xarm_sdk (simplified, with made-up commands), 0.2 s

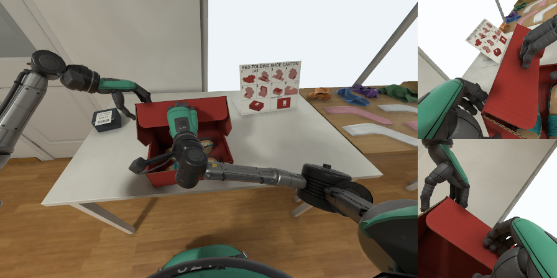R 474 32 1055, 72 7 -69, 69 6 72, 46, tips 15 16 125, 21 78 125, 4 77 126, -13 78 121, -27 80 110. L 547 153 1062, -3 -25 -97, -61 77 -18, 47, tips 15 -16 124, 22 -78 125, 4 -78 125, -13 -78 122, -28 -80 109. Base. Head -9 43. Camera 113 -12 1352, 68 -11 -73, -15 -99 1
right.set_servo_cartesian([473.8, 31.8, 1055.1, 133.7, -0.5, 95.3])
right.set_gripper_position(409)
right.move_thumb(15.0, 16.3, 124.6)
right.move_index(20.9, 77.5, 125.5)
right.move_middle(4.2, 77.4, 125.5)
right.move_ring(-12.5, 77.6, 121.4)
right.move_little(-27.2, 79.6, 109.5)
left.set_servo_cartesian([546.8, 153.2, 1061.8, -169.5, -9.9, -143.4])
left.set_gripper_position(412)
left.move_thumb(15.4, -16.2, 123.9)
left.move_index(21.6, -77.7, 125.0)
left.move_middle(4.1, -77.7, 125.1)
left.move_ring(-12.7, -77.8, 122.0)
left.move_little(-27.9, -80.1, 109.3)
base.move(0.0, 0.0, 0.0)
head.move(-8.8, 42.6)

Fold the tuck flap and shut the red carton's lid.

right.set_servo_cartesian([459.8, 32.0, 1040.7, 133.9, -0.5, 95.2])
right.set_gripper_position(407)
right.move_thumb(15.1, 16.1, 124.6)
right.move_index(20.5, 77.0, 125.0)
right.move_middle(4.1, 76.9, 125.8)
right.move_ring(-12.5, 77.3, 122.2)
right.move_little(-27.3, 79.7, 109.5)
left.set_servo_cartesian([532.7, 152.7, 1054.3, -170.6, -9.6, -143.2])
left.set_gripper_position(402)
left.move_thumb(15.5, -16.1, 123.9)
left.move_index(21.4, -74.7, 125.0)
left.move_middle(4.2, -77.2, 125.2)
left.move_little(-27.9, -80.0, 109.3)
base.move(0.0, -0.1, 0.0)
